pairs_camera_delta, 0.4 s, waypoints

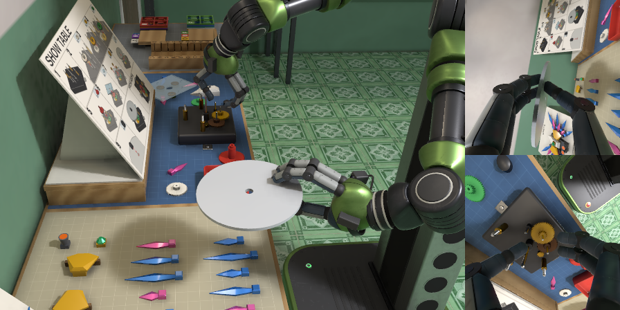R -31 -130 1185, -2 83 56, 86 30 -42, 41, tips 0 -30 129, 12 29 131, -12 29 130. L 80 39 751, -91 -36 20, -18 78 60, 0, tips 0 9 144, 12 -7 146, -12 -6 146. Base. Camera 625, 2 -83 -56

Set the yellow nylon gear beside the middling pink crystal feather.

R: position x=+0 y=+29 z=+19 rotation rx=-0.1 ry=+0.0 rz=-0.1 grip=+1 thumb thumb_x=+0 thumb_y=+0 thumb_z=+0 index index_x=+0 index_y=+0 index_z=+0 middle middle_x=+0 middle_y=+0 middle_z=+0 | L: position x=+0 y=+0 z=+0 rotation rx=-0.1 ry=-0.1 rz=+0.1 thumb thumb_x=+0 thumb_y=-25 thumb_z=-14 index index_x=+0 index_y=+27 index_z=-17 middle middle_x=+0 middle_y=+23 middle_z=-13 | base forward=+0 left=+0 turn_left=+0.0
